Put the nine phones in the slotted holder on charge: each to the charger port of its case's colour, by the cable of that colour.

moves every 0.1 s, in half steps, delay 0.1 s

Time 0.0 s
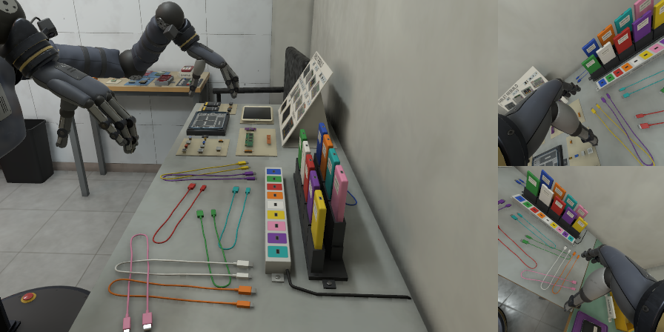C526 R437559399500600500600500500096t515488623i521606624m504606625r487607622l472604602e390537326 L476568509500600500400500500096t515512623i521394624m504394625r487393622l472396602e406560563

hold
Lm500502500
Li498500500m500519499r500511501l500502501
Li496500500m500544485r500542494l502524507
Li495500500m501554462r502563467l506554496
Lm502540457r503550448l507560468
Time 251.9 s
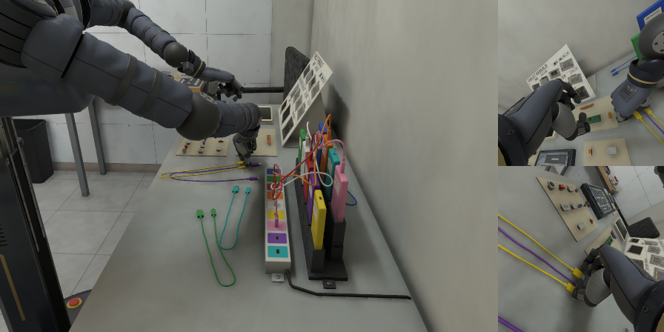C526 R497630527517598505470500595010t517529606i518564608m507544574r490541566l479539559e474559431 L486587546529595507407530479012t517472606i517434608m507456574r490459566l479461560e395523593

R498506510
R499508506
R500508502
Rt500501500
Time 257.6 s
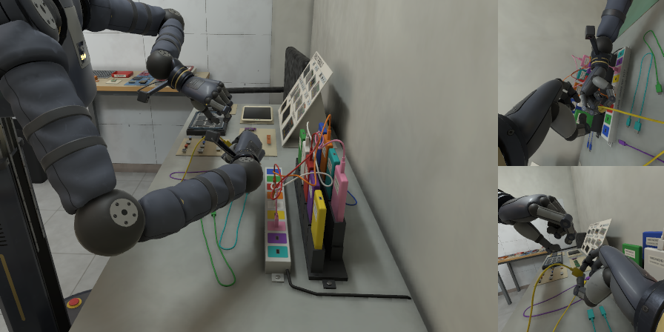C526 R489596479453548574557452567004t517533606i519560609m507545563r490543555l478542551e451577365 L485580481557582507442535573014t517473606i517432608m507456574r490459566l479461560e437530574

L505532497496496489500t500495500i500505500
L506546493495494488500i500505500
L505548489495496488500i500504500
L503540486i500502500e500538484
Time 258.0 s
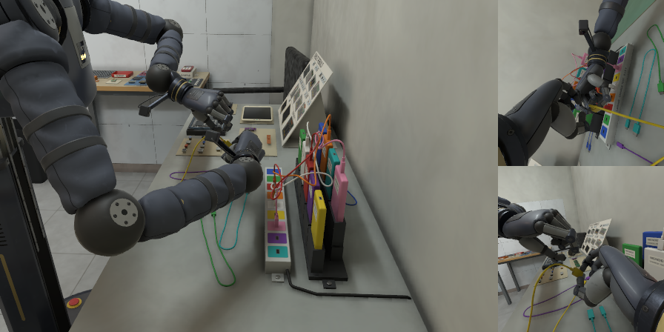C526 R489597479453548574557453567004t517533606i519560609m507545563r490543555l478542551e451577365 L487588479564577507442542570007t517469607i518437608m507456574r490459566l479461560e435541572

L503528488499498498500t500502499i500502499e506520485
Lt501496497i502508496m500500499r500500499l500500498
L500504498t500500499i500502499m499500500r500501500l500500499
Lt501494498i501505498m500500498r500500498l500500498
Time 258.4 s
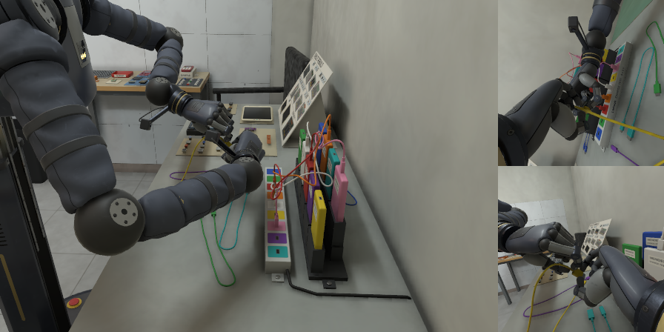C526 R489596479453548574557452567004t517533606i519560609m507545563r490543555l478542551e451576365 L487592478564576507442543570003t518467605i519443606m506456573r490460565l479461559e435544570

Lt500501502i499496502m500500501r500500501l500500501
hold
hold
hold
hold
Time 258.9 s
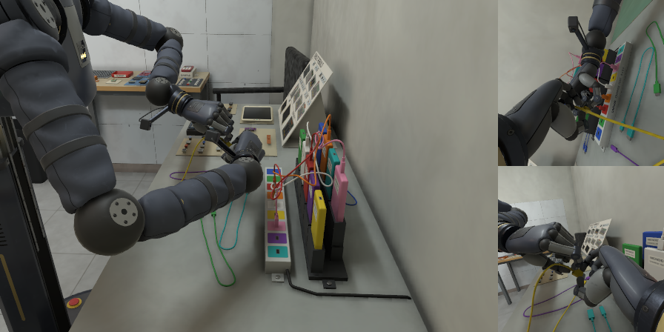C526 R489596479453548574557452567004t517533606i519560609m507545563r490543555l478542551e451576365 L487592478564576507442543570005t518467606i518439608m506456574r490460566l479461560e435544570

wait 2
Rt500509496 Lt500495500i501505500
L500502498
Li500505500
L500502500i500505500
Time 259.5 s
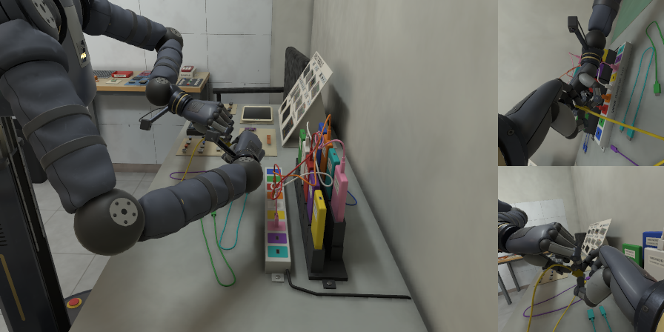C526 R489596479453548574557452567004t516533606i519560609m507545563r490543555l478542551e451576365 L487592478564576507442543570000t518463607i519444608m506456574r490460566l479461560e436544570

Li500505500
Lt500503499i500501499
Lt501492495i502509494m500500499r500500499l500500499
Lt502481488i504518487m500500497r500500497l501500497
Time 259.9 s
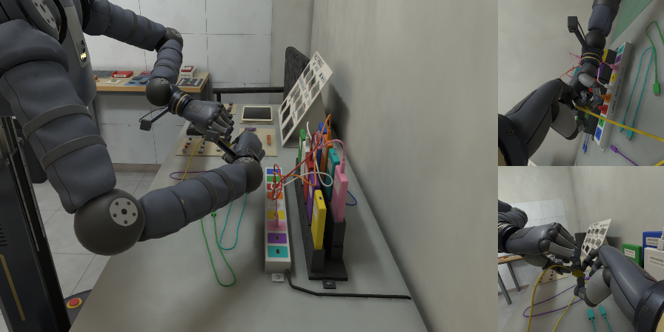C526 R489596479453548574557452567004t516533606i519560609m507545563r490543555l478542551e451576365 L487592478564576507442543570000t518464606i519447607m506456574r490460566l478461560e435544570

Lt503476484i505522483
L500500500m500500497r500500497l501499497
Ri501491495 Lm500500497r500500497l501500498
Rt500504498i500495498 Lt504477483m500500497r500500497l500500498
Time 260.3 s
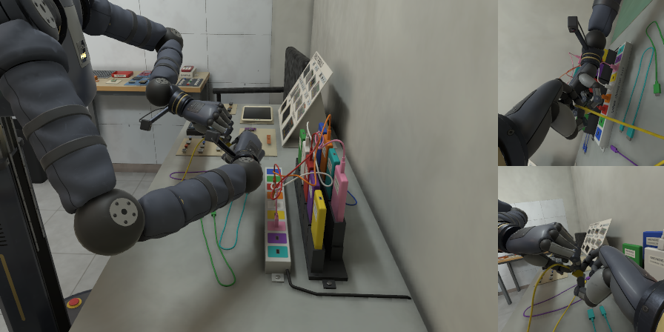C526 R489597479453548574557452567004t516533606i518560609m507545563r490543555l478542551e451577365 L487592478564576507442543570000t518462606i519447608m507456570r490460562l479460556e436544570

Rt500499500i501500500 Li506523482m500500497r500500497l500500498
R501498496t500498500i500502500 Lt504477483m500500497r500500497l500500498
R503498495t500497500i500503499
R514496485t500496501i499504500 Lt504476482i506523481m500500497r500499498l500499498
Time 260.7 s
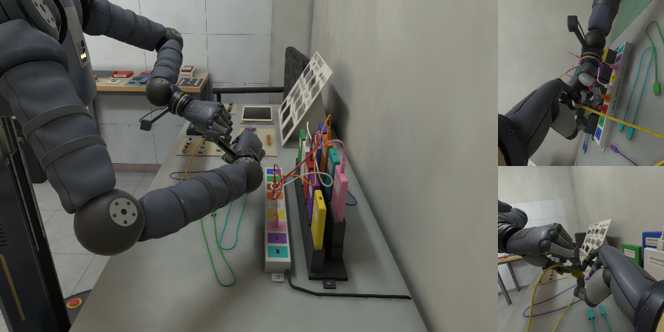C526 R489596479453548574557452567007t515531606i518561609m507545563r490543555l478542551e451576365 L487592478564576507442543570000t518462606i519447608m507456566r490460559l479460553e435544570

R527490472t500491500i499510500m500499504r500499502l500499501
R536484459t499486502i498516500m500498507r500498506l501498505
R542482454t498482510i497522512m500498507r500499504l500498504 Lm500499498r499499499l500499499
R545480447497500497500t498484513i498514512m500500506r500499507l501499506 L509502488
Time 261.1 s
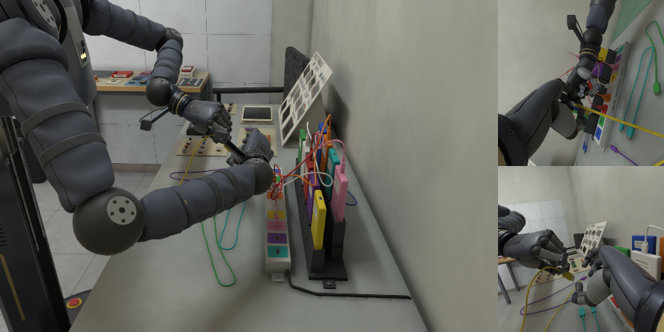C526 R496594471453548574557452567029t514517611i516579613m507543569r490541560l478540554e453574362 L487592478564576507442543570000t518462606i519447608m507456564r490459557l478459552e435544570

R547478439491498494500i499508508m500501505 L523504473
R543476424484496488500t499496504r500499504l501499504e523452456 L538506451497496503500r500499499
R535480403477494482500r500500502l500500502e516440442 L553506434493488513500e560514430
R520482390472492479500t502500500r500500501l500500501e502434433 L561506426489478522500e565514415
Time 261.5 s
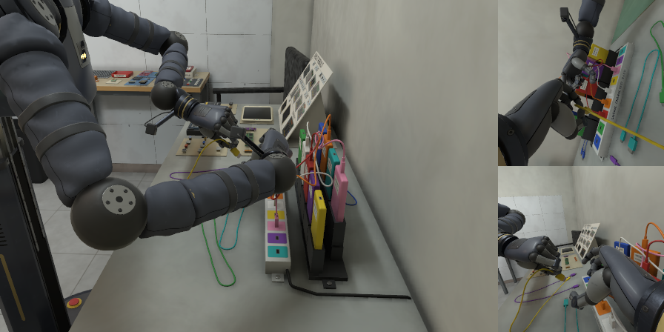C526 R505590455456560567552456573044t513507620i515587621m507544574r490540565l479539559e456564353 L495594469561579507438542566000t518462606i519447608m507455563r490458556l478458551e444547560

R506486386471492477500e489430432 L562504428482468531500e559514407
R496492388467492474500 L557504433479462536500e549514407
R493492391466490471500 L554504437479460538500
R492492393465490473500 L554508439479460538500
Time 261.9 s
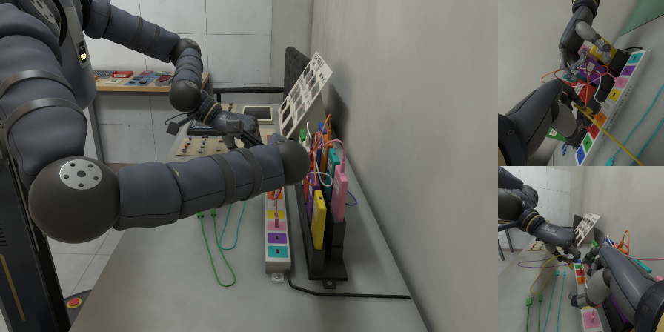C526 R506588430467581548539466585044t515507620i515587621m507544574r490541566l479539559e452549339 L506595454537593508414531542000t518462606i519447608m507455563r490458556l478458551e455550541

R492494393465490473500 L555514439479460538500
R493494391465490473500 L550526446480464534500
R493494391465490473500 L539540456483470529500e508514424
R491496391467492474500 L527548472489478520500e501512445
